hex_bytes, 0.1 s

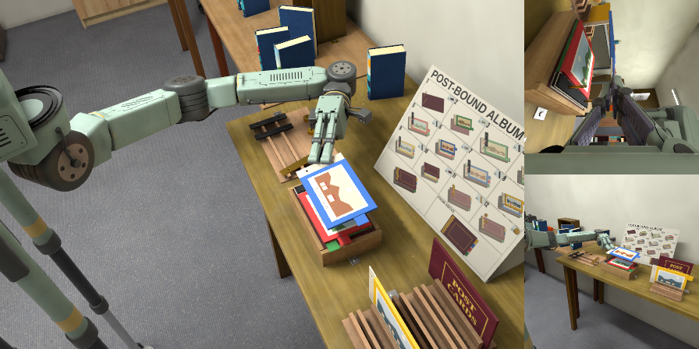R 14 700 712, -28 7 -96, -11 -99 -4, 2. Camera 817, -11 71 70, 99 15 0

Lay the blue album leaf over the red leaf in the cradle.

7D57C97F17C180A7BCFF9
